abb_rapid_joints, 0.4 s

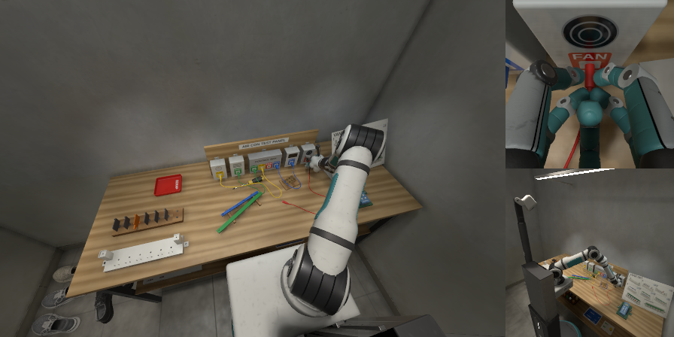R joints 41 58 90 104 28 9, 674 -372 60, 73 -2 -69, -57 -58 -59, 18, tips 0 -22 146, 19 -6 146, 4 7 142, 12 -17 93, -8 -1 142. Torso joints 784. Base. Head -14 49. Camera 19 165 878, 64 -16 -75, -24 -97 0
MoveAbsJ [40.5,57.7,90.4,104.0,28.3,8.6], vmax, fine, tool0;
g_MoveTo 18.4;
Set_thumb [0.0,-22.4,146.5];
Set_index [19.2,-5.9,146.4];
Set_middle [4.0,7.0,142.4];
Set_ring [12.5,-17.1,93.1];
Set_little [-7.9,-1.4,142.2];
Set_torso [784.0];
Set_base [0.0,0.0,0.0];
Set_head [-13.9,48.7];

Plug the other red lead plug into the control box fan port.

MoveAbsJ [40.5,57.7,90.4,103.9,28.2,8.7], vmax, fine, tool0;
g_MoveTo 24.4;
Set_thumb [0.0,-22.7,146.2];
Set_index [19.3,-5.8,146.4];
Set_middle [9.1,12.6,145.6];
Set_ring [12.4,-17.1,93.3];
Set_little [-15.0,-3.6,145.2];
Set_base [-0.1,0.0,0.0];
Set_head [-13.8,48.7];
